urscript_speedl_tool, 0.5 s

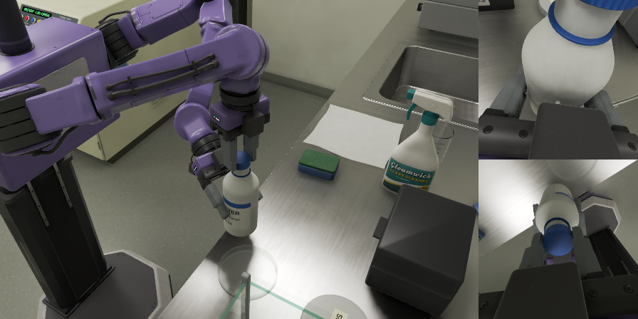R 2 487 581, 0 100 0, -79 0 -61, 36. L 4 610 581, 50 50 -71, -82 0 -58, 71. Camera 708, 0 65 76, 100 0 0

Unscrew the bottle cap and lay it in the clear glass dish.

speedl(in_tool([0.002, 0.001, -0.026, 0.00, 0.00, 0.00]), a=5) # right
rq_move(184) # right
speedl(in_tool([0.000, 0.000, 0.000, 0.00, 0.00, 0.00]), a=5) # left
rq_move(90) # left
